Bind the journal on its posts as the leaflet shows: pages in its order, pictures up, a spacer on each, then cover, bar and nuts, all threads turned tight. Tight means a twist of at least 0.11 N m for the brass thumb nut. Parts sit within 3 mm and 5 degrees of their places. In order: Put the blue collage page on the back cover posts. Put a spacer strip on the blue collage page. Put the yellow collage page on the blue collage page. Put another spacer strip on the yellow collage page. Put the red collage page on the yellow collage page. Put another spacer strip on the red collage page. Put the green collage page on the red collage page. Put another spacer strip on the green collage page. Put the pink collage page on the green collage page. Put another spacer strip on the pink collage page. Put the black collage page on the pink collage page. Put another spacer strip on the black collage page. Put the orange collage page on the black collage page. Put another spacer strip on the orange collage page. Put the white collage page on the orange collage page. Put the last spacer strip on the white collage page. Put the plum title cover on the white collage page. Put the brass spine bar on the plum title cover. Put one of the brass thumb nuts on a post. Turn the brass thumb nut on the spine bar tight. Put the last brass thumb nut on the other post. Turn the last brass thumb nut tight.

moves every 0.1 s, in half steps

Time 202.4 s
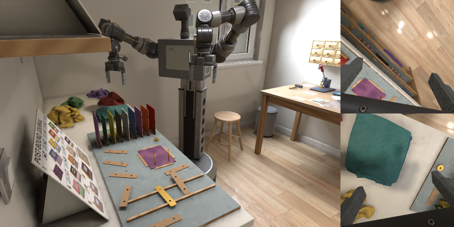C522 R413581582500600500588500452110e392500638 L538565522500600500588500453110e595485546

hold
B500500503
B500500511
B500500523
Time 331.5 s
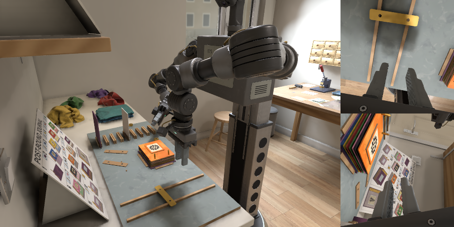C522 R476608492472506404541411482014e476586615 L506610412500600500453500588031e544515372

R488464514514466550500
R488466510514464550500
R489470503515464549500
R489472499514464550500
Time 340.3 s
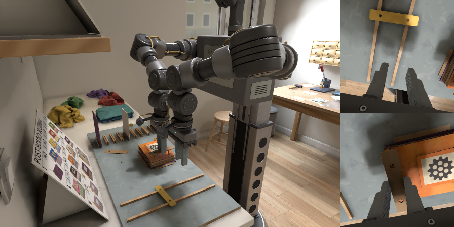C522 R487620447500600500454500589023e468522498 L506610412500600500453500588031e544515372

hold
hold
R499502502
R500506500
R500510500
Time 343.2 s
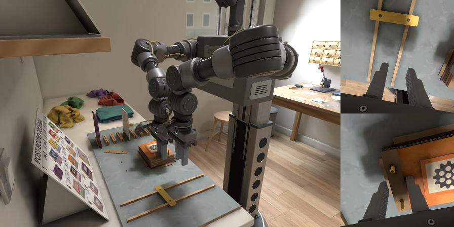C522 R487627447500600500454500589030e469527497 L506610412500600500453500588031e544515372

R499486502
R496468507499504497500
R490448520497510492500
R481434537494520486500
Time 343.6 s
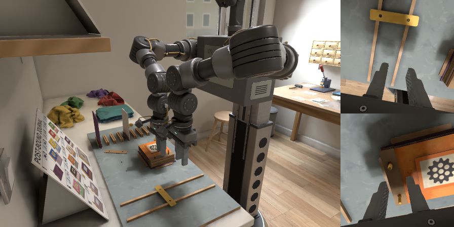C522 R487621449502600499457502590031e466523500 L507610412500600500453500588031e544515372

R467434559491530478500
R457440574491536470500
R450448584490540468500
R448452588489542465500e430500662
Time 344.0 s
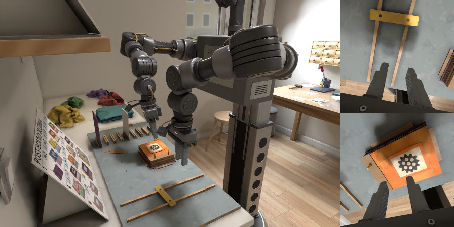C522 R478609463518598490481514597031e450519525 L506610412500600500453500588031e544515372

R448458588489542465500
R444460586489544465500 L500498504
R441466587489546465500 L496498516
R440468586489546465500 L491500536
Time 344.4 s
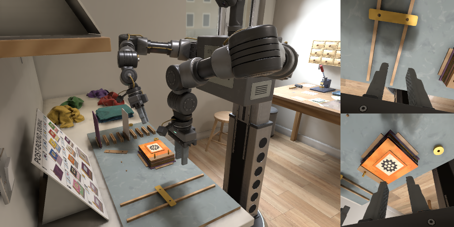C522 R467601480535590473516523596031e441522559 L506610413500600500453500588031e543515372

R439470588489546465500 L481504562
R437474587492546464500 L474510581
R434476588491544466500 L471516586
R432482587492542467500e531518613 L476518573
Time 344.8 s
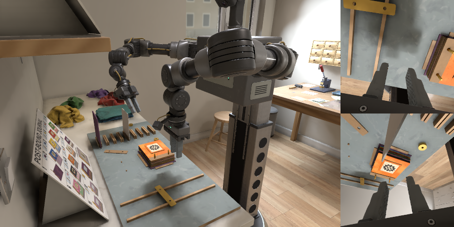C522 R455595498544577454550521584031e444528589 L502612428500600500453500588031e531517381

R431484586494544468500e533514605 L483516550
R429490585493542469500 L491512527
R429494585495542470500 L497506510
R433502578494538472500
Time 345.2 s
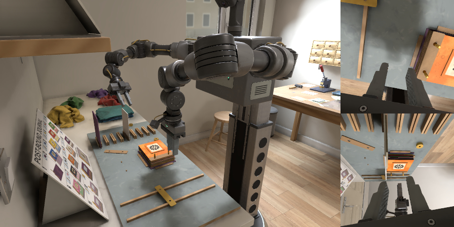C522 R440593516543565437576510564031e451532608 L499614435500600500453500588031e526519387

R440512563495534475500
R456518542496526482500
R475518518498516490500
R492514503500508496500
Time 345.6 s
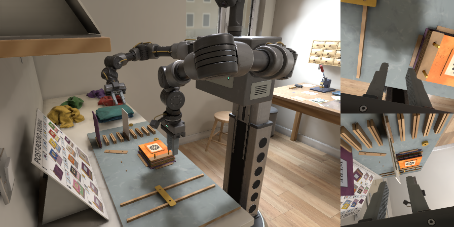C522 R430596526538558428588501548031e455536615 L499614435500600500453500588031e526519387

R500506496
hold
L500500500
hold
R500500500500500500491
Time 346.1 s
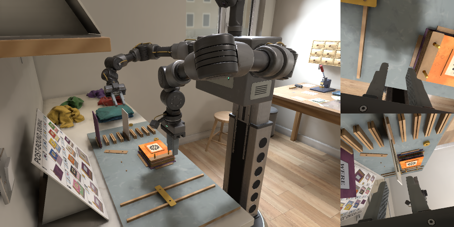C522 R430597525538557428588500547031e455537614 L499614435500600500453500588031e526519387

R505504496
R508508488
R512514481
R513518475
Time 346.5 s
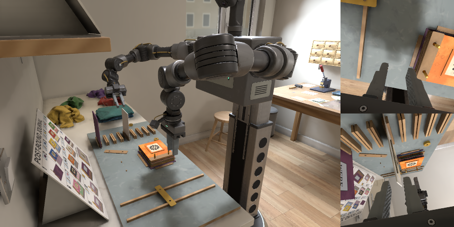C522 R432598523538557428588500547022e454538614 L499614435500600500453500588031e526519387

R513520475
R512518477
R511512483
R507508490
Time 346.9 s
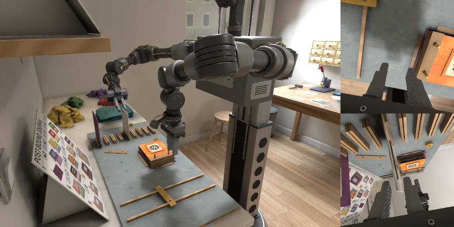C522 R434602519538557428588500547022e454540612 L499614435500600500453500588031e526519387

R502502496500500500500
R501500498
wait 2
R500500500
R500500500500500500478
hold
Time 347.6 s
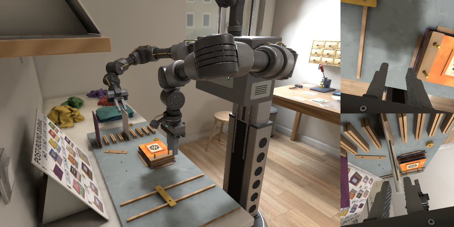C522 R434602518538557428588500547022e453541612 L499614435500600500453500588031e526519387

hold
hold
hold
R502500501
R502496501
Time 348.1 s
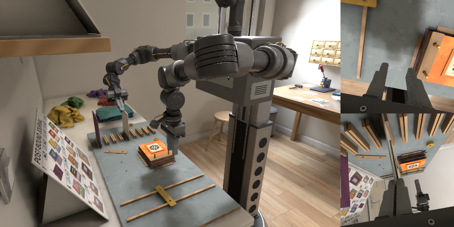C522 R434602518538557427588500547001e453541612 L499614435500600500453500588031e526519387

R502488501
R503476499499500497500
R505462498498502495500e503482508
R513456493497508489500
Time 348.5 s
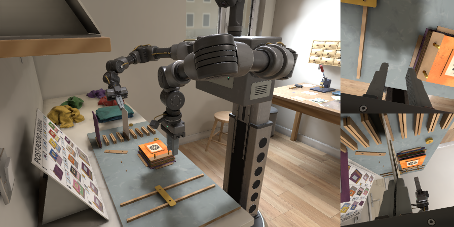C522 R434599518538557427589500546001e454539613 L499614435500600500453500588031e526519387

R524466483493516478500
R532482474490526468500
R537496467486532461500
R541506465484536458500
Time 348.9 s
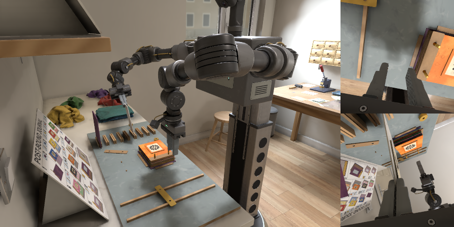C522 R440594513535544418594485532001e458543618 L499614435500600500453500588031e526519387

R544510462483538455500
R546512463483538455500
R549512462485538456500
R549514462485538456500
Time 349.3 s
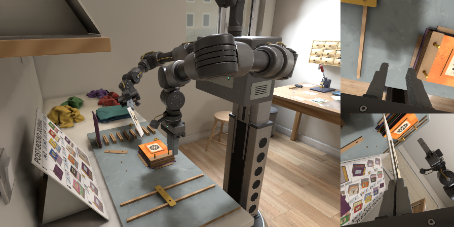C522 R449596505523526406590458510001e464553623 L499614435500600500453500588031e526519387

R549516462485538456500
R552518461483538455500
R552518461485538454500e517560489
R553520462485538454500e517568480
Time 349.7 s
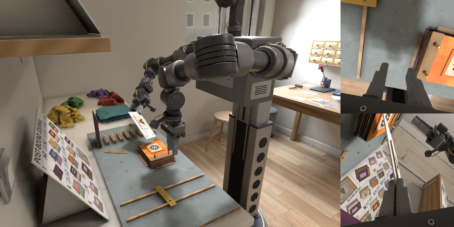C522 R458599498506513401576435496001e468564623 L499614435500600500453500588031e526519387

R553520462485538454500
R552524464485538454500
R547524466487536455500 L500500500
R547524466487536455500
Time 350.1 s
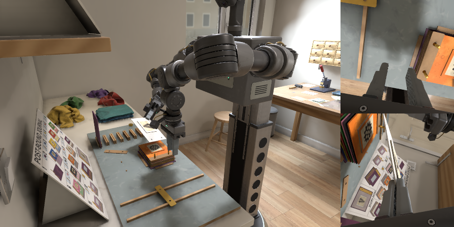C522 R469604490479505402545412486001e473582617 L499614435500600500453500588031e526519387

R544524467487536455500
R542528468488534458500
R534530468492530464500
R525530473494522472500
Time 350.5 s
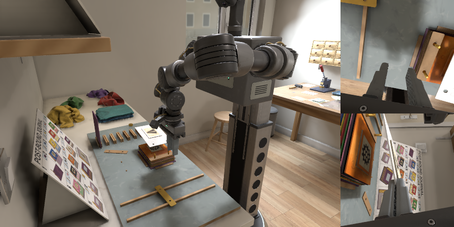C522 R477609484461506408517402486001e487603605 L499614435500600500453500588031e525519387

R515522481497512485500
R508512488497506494500
R503504495498502499500
R501502498
